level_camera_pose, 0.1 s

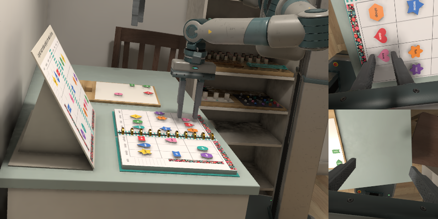R -83 247 2074, 0 100 0, 12 0 99, 128. L 122 442 1477, 0 100 0, -99 0 -14, 38. Base. Camera 478, 3 28 96, 99 -11 0
R479562768500600500512500599128 L531611619500600500401500486038 B500500500

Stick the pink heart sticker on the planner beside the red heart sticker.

L531610619500600500401500486007
